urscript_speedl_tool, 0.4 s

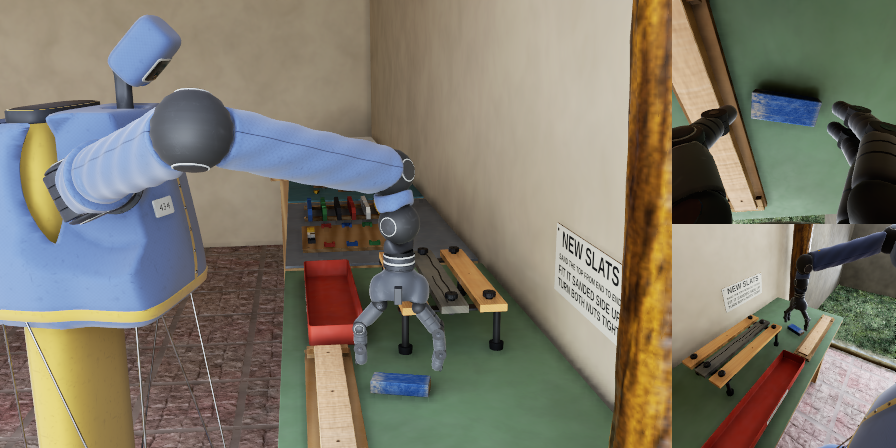R 107 581 1350, 0 100 1, 99 1 -13, 124, tips 0 -74 176, 15 72 178, -15 72 178. Base. Camera 650, -1 23 97, 100 3 0

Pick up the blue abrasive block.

speedl(in_tool([0.000, 0.001, 0.005, 0.00, 0.00, 0.07]), a=5)
rq_move(48)
set_thumb([0.000, 0.000, 0.000])
set_index([0.000, 0.000, 0.000])
set_middle([0.000, 0.000, 0.000])
set_base([0.000, 0.000, 0.000])
